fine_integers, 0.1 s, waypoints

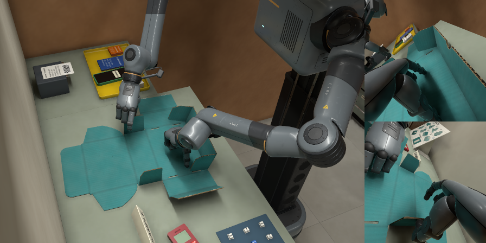R 579 -110 69, 14 6 -99, 55 83 13, 32, tips 22 14 111, 27 82 114, 6 44 75, -13 40 67. L 456 31 15, 0 -2 -100, -5 100 -2, 69, tips 17 12 122, 29 -102 124, 6 -44 75, -13 -40 67. Base. Camera 838 773 979, -33 -63 -70, -91 42 5
57917,-10995,6920,8792,28957,1502,3218,2205,1426,11115,2708,8224,11428,560,4363,7499,-1310,4025,6679,45636,3134,1453,-844,31364,-251,6887,1675,1218,12206,2870,-10248,12446,560,-4391,7481,-1311,-4024,6651,0,0,0

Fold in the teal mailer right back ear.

57989,-8483,6868,6324,29994,3419,3274,2068,1334,11348,2700,8241,11431,560,4365,7534,-1312,4028,6728,45591,3518,3,-966,31401,49,5412,1779,-178,12464,2776,-9005,12714,560,-4390,7531,-1315,-4023,6661,0,0,0
